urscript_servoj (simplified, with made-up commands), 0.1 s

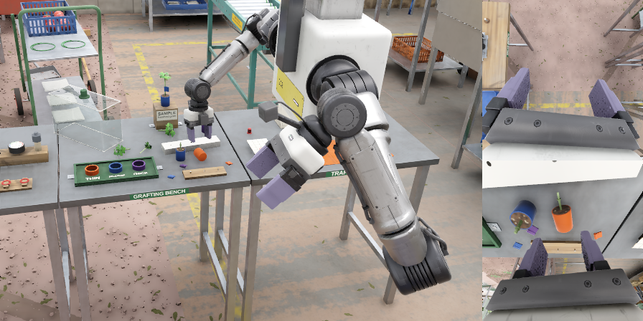R joints -46 73 3 111 68 -55 -88, 228 -489 95, -4 14 -99, -96 -27 0, 54. L joints -11 57 63 140 -99 106 13, 301 482 528, 70 -1 -71, -9 -99 -7, 94. Torso joints 500. Camera 547 1211 1020, -23 -83 -51, -97 24 5
right: servoj([-0.8000, 1.2719, 0.0600, 1.9432, 1.1891, -0.9672, -1.5362])
right: rq_move(108)
left: servoj([-0.1855, 0.9882, 1.0982, 2.4474, -1.7268, 1.8439, 0.2353])
left: rq_move(0)
set_torso([0.500])

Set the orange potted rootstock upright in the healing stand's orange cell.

right: servoj([-0.7688, 1.2665, 0.0324, 1.9170, 1.2229, -0.9676, -1.5713])
